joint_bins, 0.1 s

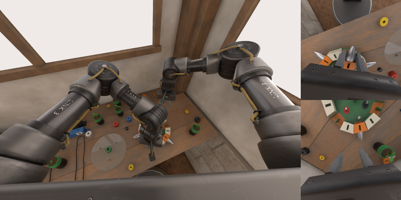R joints 95 13 -113 89 -68 5 -2, 543 -123 971, 0 0 -100, 20 98 0, 50. L joints 88 -12 -113 118 -71 -12 26, 294 -15 923, 0 0 -100, 22 98 0, 29. Torso joints 830. Base. Head -3 50. Camera 127 -5 1522, 64 -3 -77, -5 -100 0

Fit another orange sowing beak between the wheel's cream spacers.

128 128 128 128 128 128 128 117 126 127 126 126 129 126 127 63 128 128 128 128 128 128
